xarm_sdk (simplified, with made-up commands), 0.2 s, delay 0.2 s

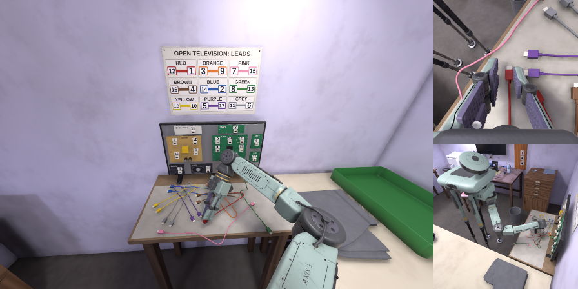R 652 14 44, -50 44 -75, 80 57 -21, 22. Base. Head -3 27. Camera 247 -5 566, 89 -5 -45, -5 -100 0
arm.set_servo_cartesian([651.8, 14.2, 44.0, -164.6, -39.1, 115.4])
arm.set_gripper_position(155)
base.move(0.0, 0.0, 0.0)
head.move(-3.1, 27.0)

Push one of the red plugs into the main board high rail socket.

arm.set_servo_cartesian([649.9, 20.0, 20.7, -164.3, -38.7, 115.2])
base.move(0.1, 0.0, 0.0)
